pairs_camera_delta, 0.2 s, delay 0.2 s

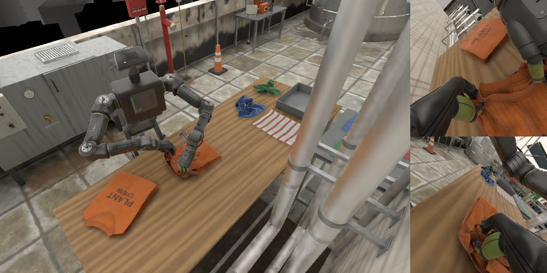R -232 103 1427, 11 68 73, 77 -52 37, 5, tips 17 43 121, 21 63 125, 4 63 125, -13 60 123, -27 59 109. L -112 187 1329, 11 68 73, 65 -60 46, 1, tips 16 -43 122, 21 -60 125, 4 -59 124, -12 -54 122, -28 -55 110. Base. Camera 1113, -4 -73 -68

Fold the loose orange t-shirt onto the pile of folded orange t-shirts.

R: position x=+1 y=-4 z=-3 rotation rx=+0.1 ry=+0.0 rz=+0.0 grip=-5 thumb thumb_x=+1 thumb_y=+20 thumb_z=-9 index index_x=-1 index_y=-17 index_z=-6 middle middle_x=+1 middle_y=-10 middle_z=-4 ring ring_x=+0 ring_y=-4 ring_z=-1 little little_x=+0 little_y=-1 little_z=+0 | L: position x=+1 y=-4 z=-2 rotation rx=+0.1 ry=+0.0 rz=+0.0 grip=-1 thumb thumb_x=+2 thumb_y=-22 thumb_z=-11 index index_x=-1 index_y=+18 index_z=-7 middle middle_x=+0 middle_y=+7 middle_z=-3 ring ring_x=+0 ring_y=+0 ring_z=+0 little little_x=+0 little_y=+0 little_z=+0 | base forward=+0 left=+0 turn_left=+0.0
